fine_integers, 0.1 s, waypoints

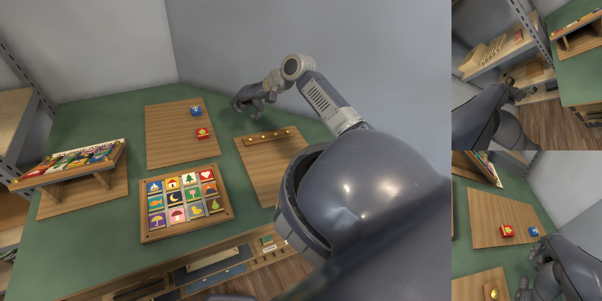R 460 -488 118, 7 2 -100, 94 32 8, 16, tips 17 25 107, 17 68 107, 6 43 74, -10 40 66, -22 39 60. L 373 340 204, 0 0 -100, -100 0 0, 96, tips 15 12 123, 21 -106 124, 4 -106 125, -13 -107 122, -28 -104 102. Base. Head -43 49. Camera 89 -55 590, 48 -45 -76, -68 -73 0
45962,-48776,11821,17993,25181,942,1584,1713,2504,10653,1708,6849,10736,584,4327,7433,-997,4049,6638,-2156,3929,6005,37322,34035,20432,22200,-22195,-11,9600,1509,1204,12307,2107,-10568,12423,401,-10621,12529,-1250,-10689,12154,-2810,-10438,10221,0,0,0,-7470,8545

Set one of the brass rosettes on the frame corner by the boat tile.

45970,-48526,11933,17986,25181,940,1609,1656,2526,10630,1648,6847,10730,582,4331,7446,-1003,4050,6644,-2133,3930,6013,37346,34292,20332,22204,-22195,2,9600,1509,1204,12307,2107,-10568,12423,401,-10621,12530,-1250,-10689,12154,-2810,-10438,10222,129,1997,-622,-7445,8551
